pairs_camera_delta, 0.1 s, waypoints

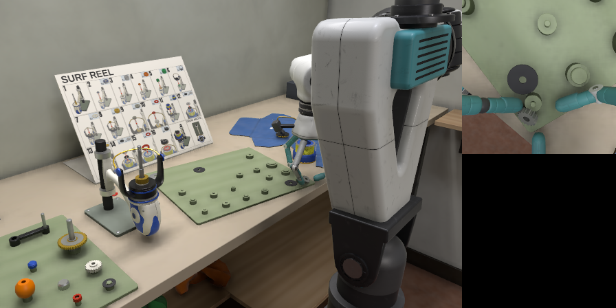R 193 87 1072, 0 92 39, 49 -34 80, 40, tips 0 -27 168, 23 14 168, -23 13 167. Camera 486, 1 -92 -39

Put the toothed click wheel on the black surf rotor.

position x=+7 y=-1 z=+3 grip=-1 thumb thumb_x=+0 thumb_y=+0 thumb_z=+0 index index_x=+0 index_y=+0 index_z=+0 middle middle_x=+0 middle_y=+0 middle_z=+0
